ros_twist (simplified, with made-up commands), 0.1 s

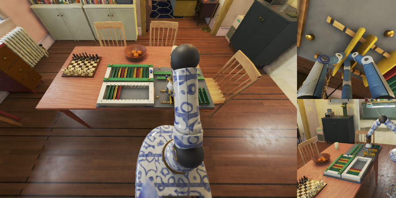R 523 -36 58, 0 -1 -100, -1 -100 1, 1, tips 0 -11 146, 6 5 145, -5 5 145. Base. Head 0 57. Camera 10 151 783, 54 0 -84, 0 -100 0

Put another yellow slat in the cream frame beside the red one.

twist: {linear: {x: 0.000, y: 0.000, z: 0.084}, angular: {x: 0.00, y: 0.00, z: 0.00}}
gripper: {position: 0.028}
thumb: {thumb_x: 0.000, thumb_y: 0.000, thumb_z: 0.000}
index: {index_x: 0.000, index_y: 0.000, index_z: 0.000}
middle: {middle_x: 0.000, middle_y: 0.000, middle_z: 0.000}
cmd_vel: {linear: {x: 0.000, y: 0.000}, angular: {z: 0.00}}
head: {pan: 0.00, tilt: 0.00}
